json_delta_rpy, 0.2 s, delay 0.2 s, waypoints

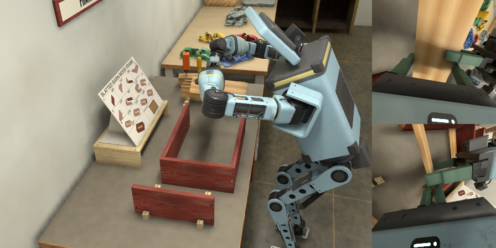R 522 -37 235, -11 69 -71, -12 70 70, 8. L 491 -19 216, 12 -71 -70, 7 -69 72, 91. Base. Camera -59 1610 1117, 35 -76 -55, -92 -39 -3

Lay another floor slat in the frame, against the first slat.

{"right": {"position": {"x": -0.2, "y": 0.2, "z": -0.1}, "rotation": {"roll": -0.1, "pitch": -0.1, "yaw": -0.2}, "grip": 0.22}, "left": {"position": {"x": -0.3, "y": -0.1, "z": 0.2}, "rotation": {"roll": -0.1, "pitch": 0.0, "yaw": 0.0}, "grip": 0.70}, "base": {"forward": 0.0, "left": -0.1, "turn_left": 0.0}}
